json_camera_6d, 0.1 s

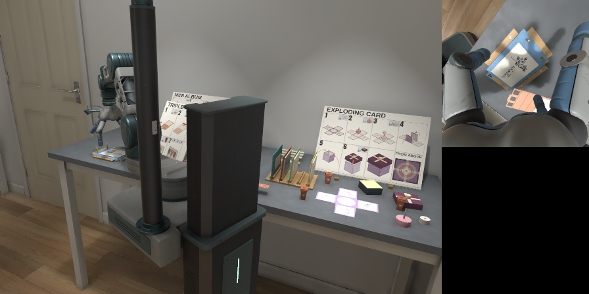R -508 -42 1479, -3 94 34, 41 -30 86, 132, tips 0 -75 158, 124 0 138, 0 75 158, -124 0 138. Base. Camera 557, 3 -94 -33
{"arm": {"position": [-0.508, -0.042, 1.479], "rotation": [-0.912, -0.161, 0.377, 0.409, -0.296, 0.863], "gripper": 0.132, "thumb": [0.000, -0.075, 0.158], "index": [0.124, 0.000, 0.138], "middle": [0.000, 0.075, 0.158], "ring": [-0.124, 0.000, 0.138]}, "base": [0.000, 0.000, 0.000]}

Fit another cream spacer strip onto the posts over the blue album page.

{"arm": {"position": [-0.508, -0.046, 1.477], "rotation": [-0.912, -0.158, 0.378, 0.409, -0.294, 0.864], "gripper": 0.132, "thumb": [0.000, -0.076, 0.158], "index": [0.123, 0.000, 0.139], "middle": [0.000, 0.075, 0.158], "ring": [-0.124, 0.000, 0.138]}, "base": [0.000, 0.000, 0.000]}
